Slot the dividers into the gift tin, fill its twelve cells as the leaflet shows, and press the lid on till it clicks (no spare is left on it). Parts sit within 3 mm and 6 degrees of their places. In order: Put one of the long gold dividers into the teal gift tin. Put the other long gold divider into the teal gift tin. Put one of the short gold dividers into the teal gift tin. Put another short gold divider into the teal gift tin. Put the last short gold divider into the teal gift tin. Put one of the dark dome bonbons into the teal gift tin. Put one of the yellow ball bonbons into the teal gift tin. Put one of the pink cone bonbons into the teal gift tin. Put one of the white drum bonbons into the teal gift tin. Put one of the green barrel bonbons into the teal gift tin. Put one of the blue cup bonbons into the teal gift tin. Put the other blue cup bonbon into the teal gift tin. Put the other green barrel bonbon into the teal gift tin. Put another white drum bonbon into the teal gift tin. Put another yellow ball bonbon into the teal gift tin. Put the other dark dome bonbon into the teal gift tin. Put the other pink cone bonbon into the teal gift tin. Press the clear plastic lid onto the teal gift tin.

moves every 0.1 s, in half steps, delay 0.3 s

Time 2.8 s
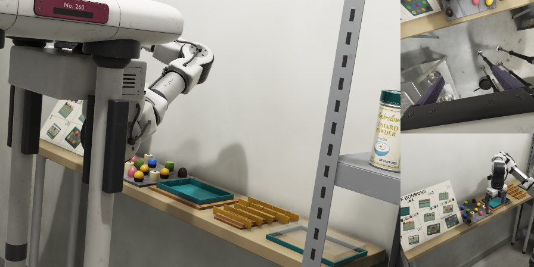C510 R412553632499600500571500430110e499520625

hold
R500494500
R500482500e500482500
R500464500e500464500
R500450500e500452500
R500446500e498450500
R500446500e498450500
R500450500e500452500
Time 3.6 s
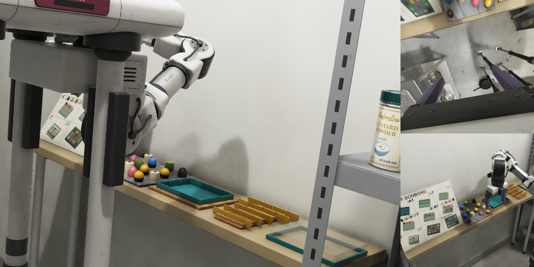C510 R412546632499600500571500430110e499514625

R500454500e500454500
R500462500e502456500
R500476500e502466500
hold
hold
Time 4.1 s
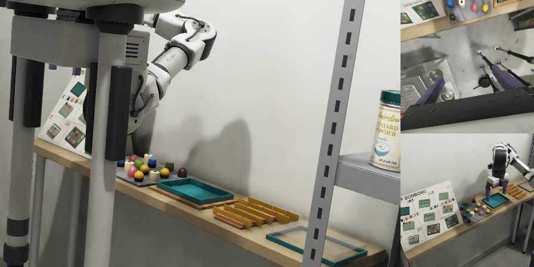C510 R412534632499600500571500430110e499502625

hold
hold
hold
R512506502500504500460
R530518504500510500460
R556534507500518500460
